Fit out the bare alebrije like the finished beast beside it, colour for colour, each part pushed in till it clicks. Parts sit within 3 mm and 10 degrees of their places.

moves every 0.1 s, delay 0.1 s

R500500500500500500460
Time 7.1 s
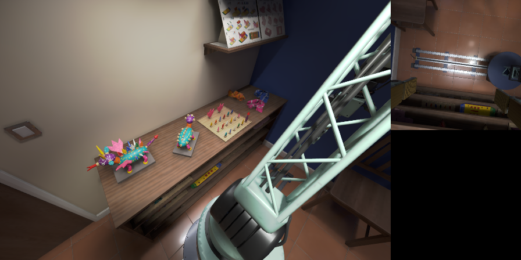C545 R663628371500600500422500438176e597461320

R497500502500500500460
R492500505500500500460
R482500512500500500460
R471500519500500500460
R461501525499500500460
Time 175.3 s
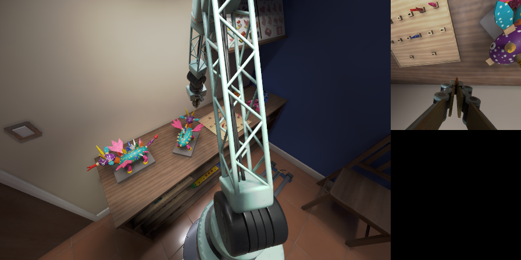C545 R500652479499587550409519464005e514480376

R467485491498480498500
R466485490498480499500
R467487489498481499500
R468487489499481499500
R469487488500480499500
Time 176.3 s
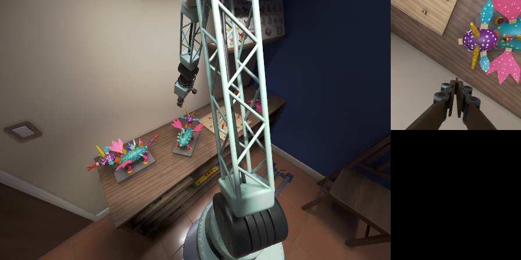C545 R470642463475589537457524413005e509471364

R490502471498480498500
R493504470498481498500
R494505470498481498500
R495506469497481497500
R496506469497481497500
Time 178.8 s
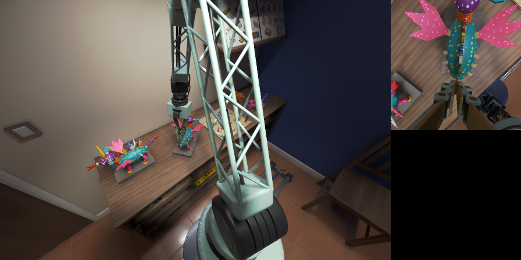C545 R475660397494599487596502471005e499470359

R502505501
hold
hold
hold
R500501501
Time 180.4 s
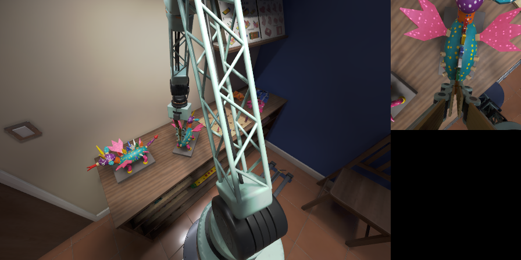C545 R476663398497599487596500473005e497473362

R501507502
R501507503
R501506502
R500506502501500500500
hold
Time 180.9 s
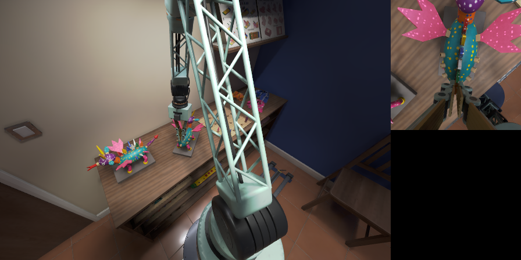C545 R477665399496599487596500473005e497474364

hold
R500502501
R500499499
R500498499
hold
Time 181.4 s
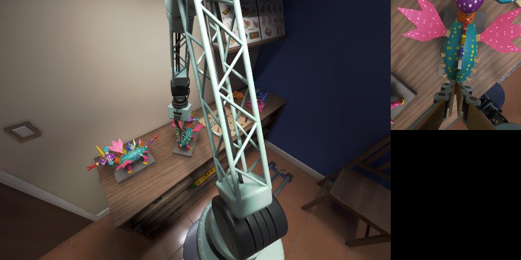C545 R476665398496599487596500473005e498473363

hold
R500500500
hold
hold
hold
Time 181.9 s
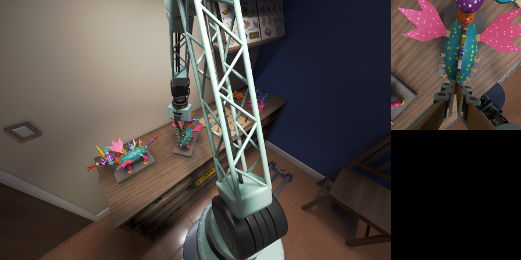C545 R476665398496599488596500473005e497473363

R500500500501500501510
hold
R500500500500500500500
hold
hold
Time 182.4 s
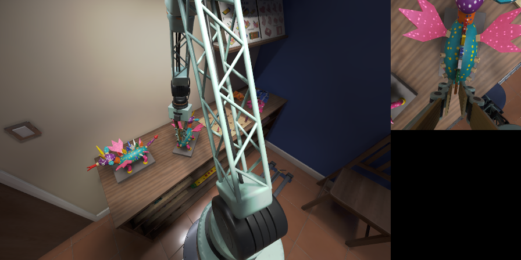C545 R476665398496599488596501473016e498473363

hold
R500493499
R499484497499500499500
R499477496
R501474499500500500500
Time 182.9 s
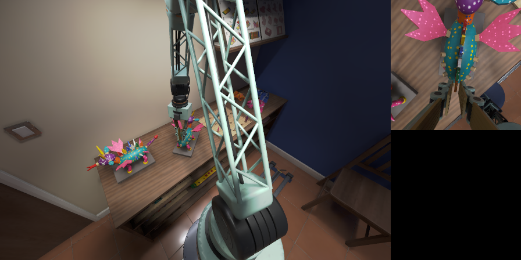C545 R476662398496599488596500473016e498471361

R510474505501502501500
R520475512501503501510
R531481522501504500500
R539487530501505499500
R544492533501506499500
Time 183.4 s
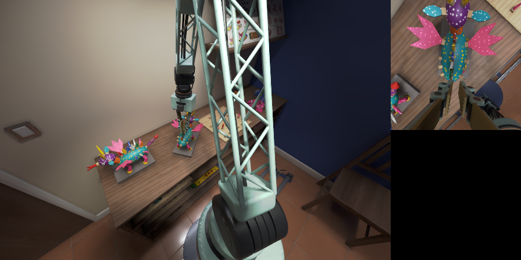C545 R484649402495599490595502469017e507464352

R546496534501506499500
R547498534502505498500
R547500534503505498500
R547501531503505498500
R549503530504505497500
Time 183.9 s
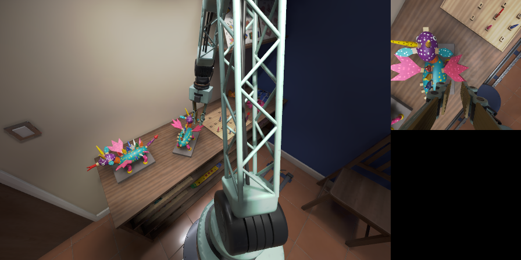C545 R508646420494599492592503460026e522466358

R549510528504504497500
R549516525503504497500
R549523522502504497500
R548526519502504496500
R547528517503503496500
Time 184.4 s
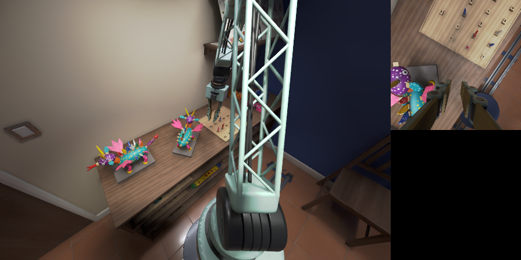C545 R534652434495600496588503453026e536472368

R547529517503503497500
R547529517502503497500
R547530516502503497500
R546531515502503497500
R544531514502503497500
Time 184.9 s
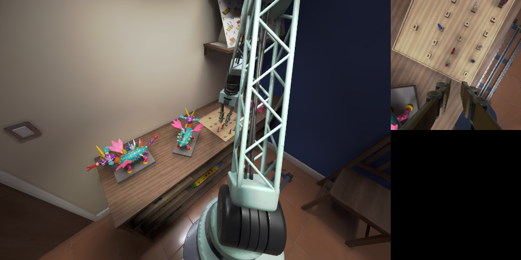C545 R558666443497600498585501448026e551483380

R537531514502503497500
R529528510502503497500
R517521506
R507515502
R501508500
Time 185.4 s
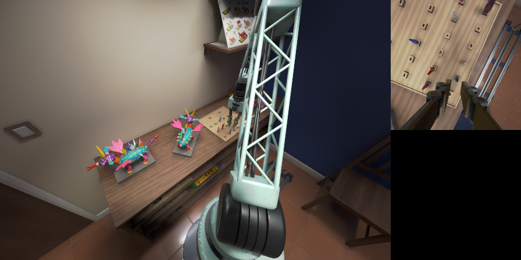C545 R576681448499600499583501444026e562495390

hold
hold
hold
R500505500
R500510500
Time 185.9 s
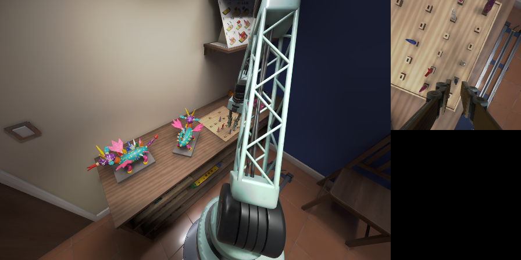C545 R576683449500600500583500444026e562496391

R500519500
R500525500
R500527500
R500523500
R500516500
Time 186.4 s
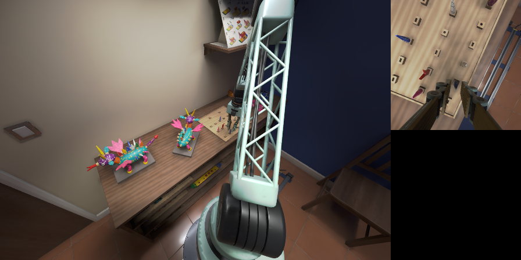C545 R576693448500600500583500444026e564503396

R500510500
R500505500
hold
hold
R500499499500500500474
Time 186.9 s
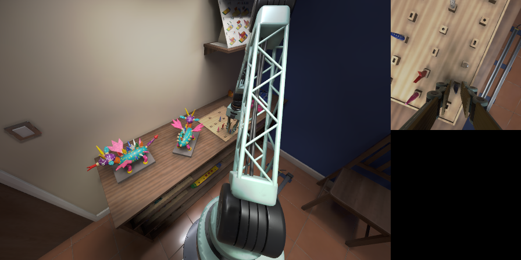C545 R576698449500600500583500444026e564507399

hold
R500500500
hold
hold
hold
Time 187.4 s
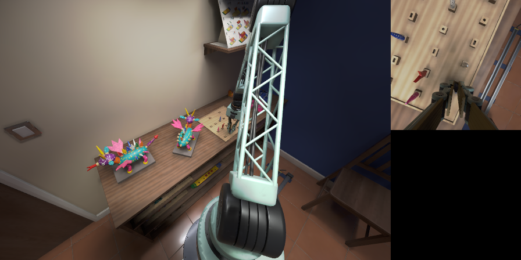C545 R576698449500600500583500444010e564507399

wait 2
R500496500
R500490500
R499485499501500499500
R496483497502499499500
R487482491506498497500
R478483483509496496500
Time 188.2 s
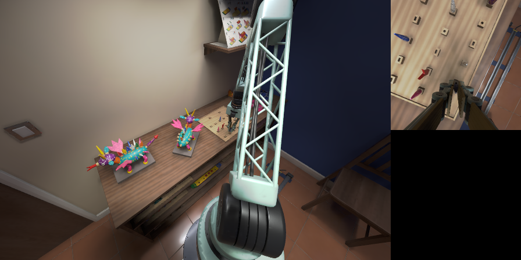C545 R575692448501600502583500444010e563502396

R467484475513496497500
R459486471513495500500
R455488469513495502500
R455492469512495503500
R452495471511494507500
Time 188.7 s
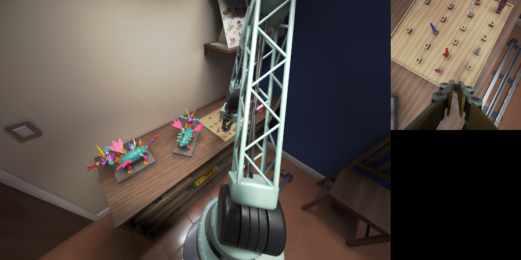C545 R559683436503597525587509452010e551488385

R458493476509492510500
R467494481506491514500
R474495485503490515500
R481494486501489516500
R484493487501489517500
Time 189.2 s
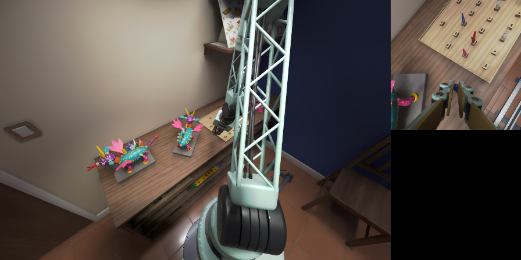C545 R539680424486591539589529465010e549485382

R486493486500489517500
R486492483500488517500
R485491480501488517500
R483490477501488518500
R481491476501488518500
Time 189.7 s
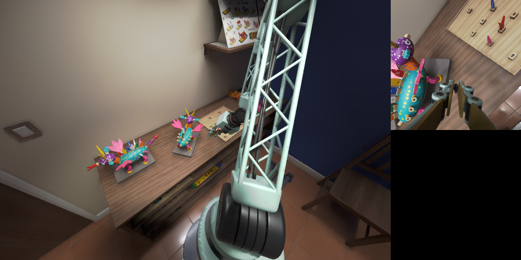C545 R529675415455582535583553483010e566487381

R477494477501488517500
R472497483503489517500
R467500492505490516500
R467501501506492515500
R469502509508495513500
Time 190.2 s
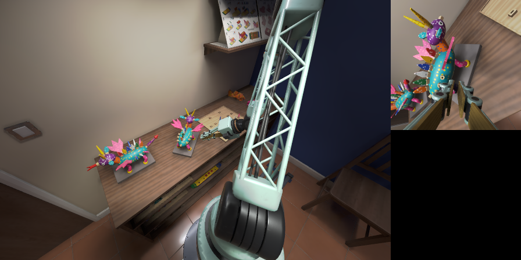C545 R514671404428564527567574500010e577498388

R476502512508498511500
R485504511506500507500
R493505508
R498504505502501501500
hold
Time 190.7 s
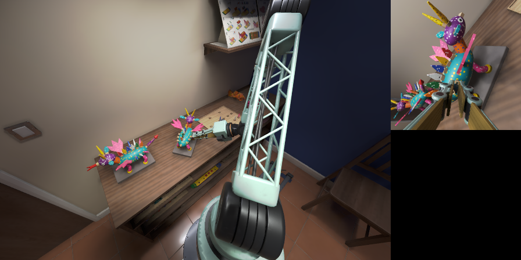C545 R502671407418550528554583511010e577512399

hold
hold
hold
R501501500
R501501501
hold
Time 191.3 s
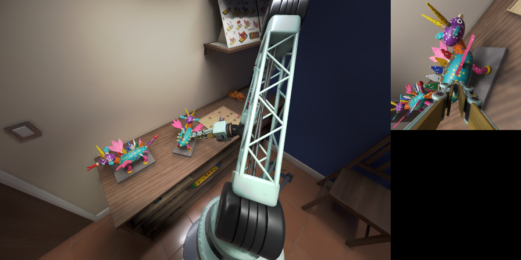C545 R502672408418549529554583511010e577513400

hold
hold
R499501500501499503500
R498503500502498507500
R498503501
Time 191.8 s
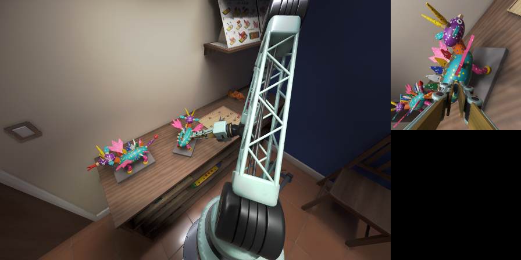C545 R502672408417548529553584512010e578514401

R498502501
R497501500
R498502501
hold
hold
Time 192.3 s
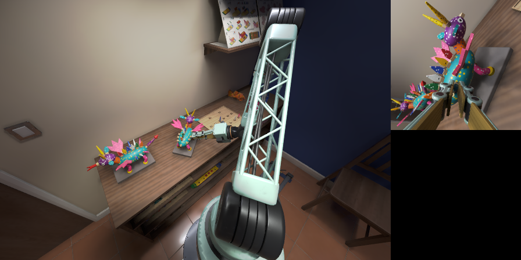C545 R501673409415544528549586514010e580520403

R499500500
hold
hold
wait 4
R498500500
R496502501
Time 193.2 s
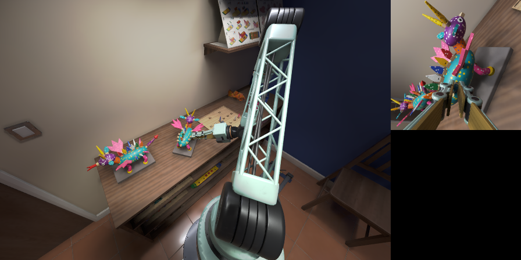C545 R501673409415544528549586514010e579520404

R495503502
R495503502
R497502501
hold
hold
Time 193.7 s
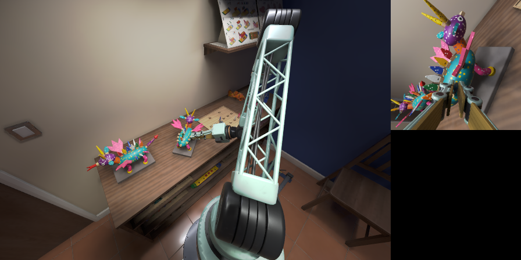C545 R499674409415544528549586514010e578520405

R500500500
R502499499
hold
hold
hold
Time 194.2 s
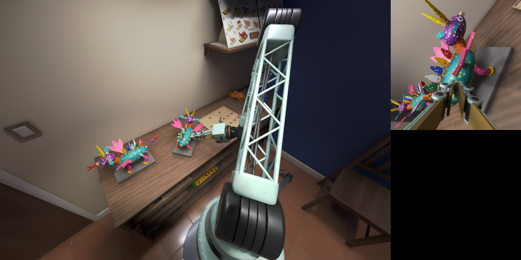C545 R500674409415544528549586513010e578520404

R500500500
R500500500500500500500
R500500500500500500500
hold
R501500500500500500510
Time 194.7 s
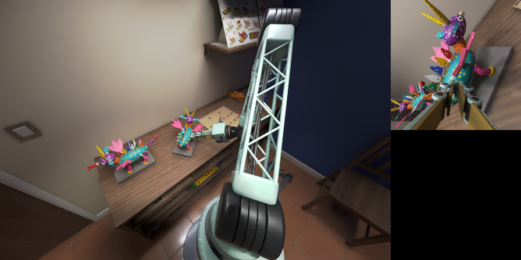C545 R499674409415544528549586513010e578520404

hold
hold
hold
hold
hold
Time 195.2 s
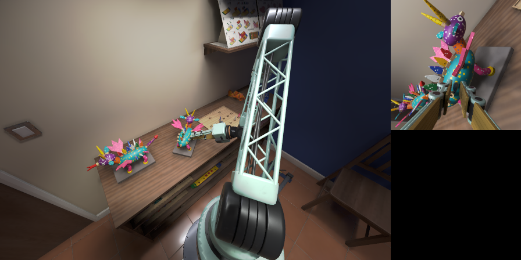C545 R500674409415544528549586513021e578520404

R506496498500500501500
R513492495
R521488492
R525487491
R528490493499501497500
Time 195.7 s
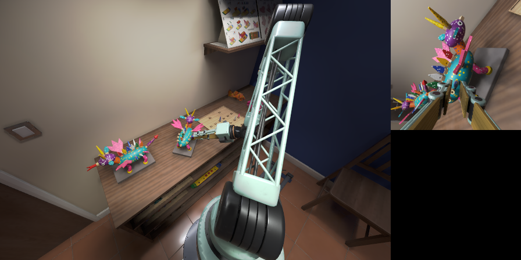C545 R506670407415544529549586513021e584517400

R529496495499502492505
R533503500498504487500
R539507505497506484500
R539509512496508483500
R534510519497509482500
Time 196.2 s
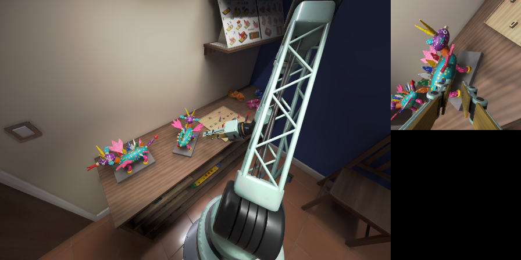C545 R524670407426559533564577507026e590504388

R528511525498510482500
R524510527498511482500
R521509527498512482500
R520508527498512482500
R519507527499512482500
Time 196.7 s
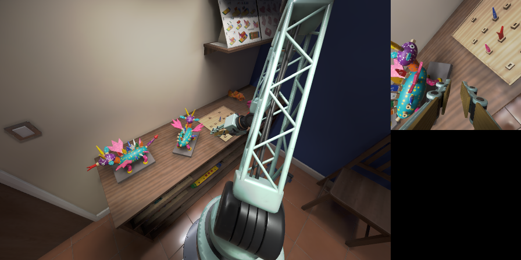C545 R538675419452577542582556491026e579493382

R520507529498512481500
R522505531497512481500
R524504535495512482500
R528502539493511484500
R531501543492510485500
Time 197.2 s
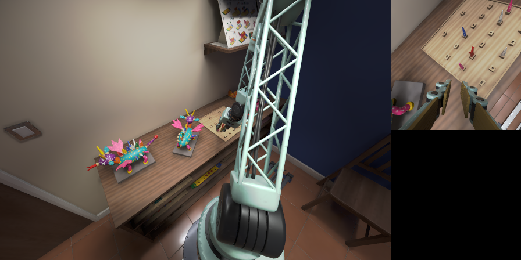C545 R550679436484589542591530472026e561487382

R534498544491508487500
R533497545490507489500
R535496546490506489500
R536495547490505490500
R540490552490506492500
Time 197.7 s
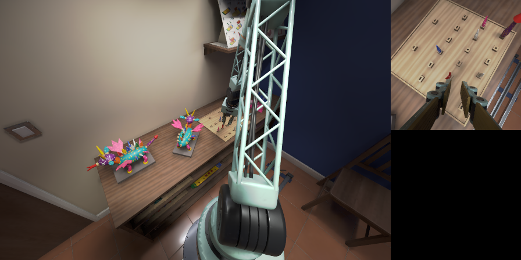C545 R567680456507596526591505458026e554490387

R539495548489506493500
R536501546488506495500
R535502545488506499500
R531502541489505504500
R527503537490505507500
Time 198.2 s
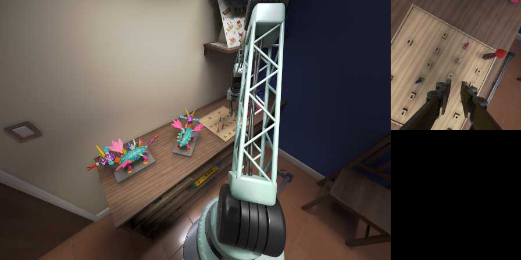C545 R587678481511599501586491449026e559505399

R524504532491504509500
R522507529491504511500
R517510523492503512500
R512511516493503511500
R506511508496502508500
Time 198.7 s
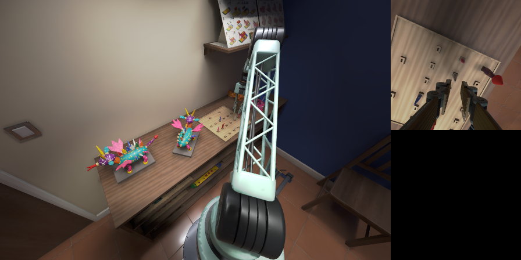C545 R598680496492598482583497444026e574534413

R502512503498501505500
R499508500
hold
R499501499
R500501500
